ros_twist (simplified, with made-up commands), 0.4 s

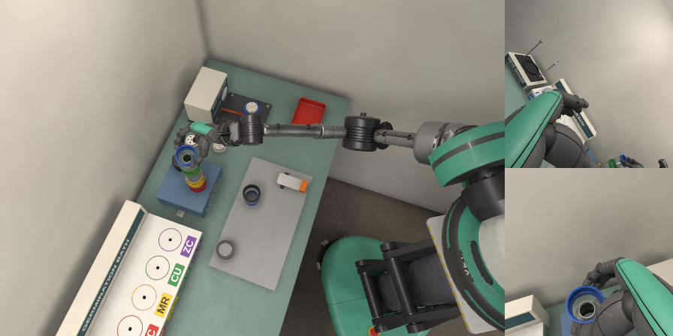R 662 -424 288, 61 28 -74, 43 -90 0, 51, tips 15 12 124, 24 78 125, 6 79 125, -11 43 56, -22 42 51. L 461 121 453, 28 -96 -2, -95 -28 13, 96, tips 15 12 123, 21 -106 124, 4 -106 125, -13 -107 122, -28 -104 102. Camera 568 38 1199, -7 -39 -92, -98 19 0

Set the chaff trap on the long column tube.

right_twist: {linear: {x: -0.003, y: 0.002, z: -0.033}, angular: {x: 0.00, y: 0.00, z: 0.00}}
right_gripper: {position: 0.036}
right_thumb: {thumb_x: 0.000, thumb_y: 0.000, thumb_z: 0.000}
right_index: {index_x: 0.000, index_y: 0.000, index_z: 0.000}
right_middle: {middle_x: 0.000, middle_y: 0.000, middle_z: 0.000}
right_ring: {ring_x: 0.000, ring_y: 0.000, ring_z: 0.000}
right_little: {little_x: 0.000, little_y: 0.000, little_z: 0.000}
left_twist: {linear: {x: 0.000, y: 0.000, z: 0.000}, angular: {x: 0.00, y: 0.00, z: 0.00}}
left_gripper: {position: 0.096}
left_thumb: {thumb_x: 0.000, thumb_y: 0.000, thumb_z: 0.000}
left_index: {index_x: 0.000, index_y: 0.000, index_z: 0.000}
left_middle: {middle_x: 0.000, middle_y: 0.000, middle_z: 0.000}
left_ring: {ring_x: 0.000, ring_y: 0.000, ring_z: 0.000}
left_little: {little_x: 0.000, little_y: 0.000, little_z: 0.000}
